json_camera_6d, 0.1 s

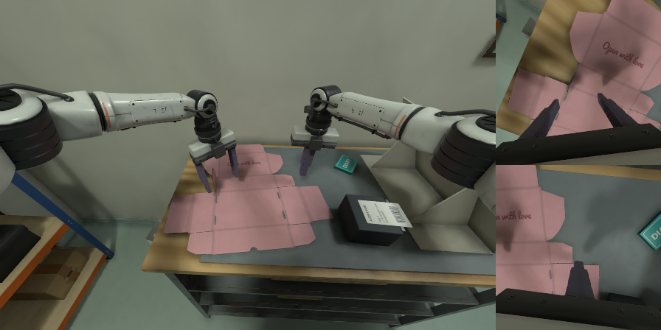R 196 22 640, -3 76 64, 100 8 -5, 0. L -86 52 599, 10 77 63, 80 -44 41, 94. Base. Head 0 42. Camera 520, 0 -74 -67
{"right": {"position": [0.196, 0.022, 0.640], "rotation": [0.085, -0.641, 0.763, 0.996, 0.077, -0.046], "gripper": 0.000}, "left": {"position": [-0.086, 0.052, 0.599], "rotation": [-0.596, -0.461, 0.657, 0.796, -0.445, 0.410], "gripper": 0.094}, "base": [0.000, 0.000, 0.000], "head": [-0.001, 0.734]}

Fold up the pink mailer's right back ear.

{"right": {"position": [0.199, 0.018, 0.655], "rotation": [-0.072, -0.668, 0.741, 0.997, -0.048, 0.053], "gripper": 0.000}, "left": {"position": [-0.066, 0.079, 0.591], "rotation": [-0.833, -0.219, 0.508, 0.523, -0.613, 0.593], "gripper": 0.094}, "base": [0.000, 0.000, 0.000], "head": [-0.001, 0.734]}
